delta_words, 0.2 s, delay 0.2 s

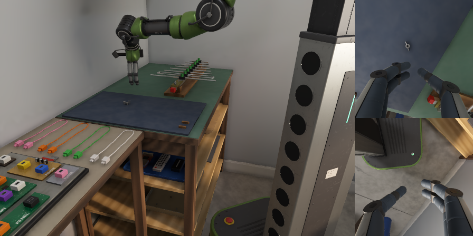R 599 586 1056, -4 99 11, -37 -12 92, 30, tips 0 -24 146, 12 23 147, -12 23 147. L -183 347 1130, 1 100 0, 0 0 100, 14, tips 0 16 145, 12 -15 147, -12 -15 147. Base. Camera 1260, 0 42 91, 100 0 0

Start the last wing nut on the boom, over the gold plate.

R right 0 tipaway 0 close 1t500500501 L left 36 down 33 near 26 ccw 22 open 1t500500500i500500500m500500500 B500500500
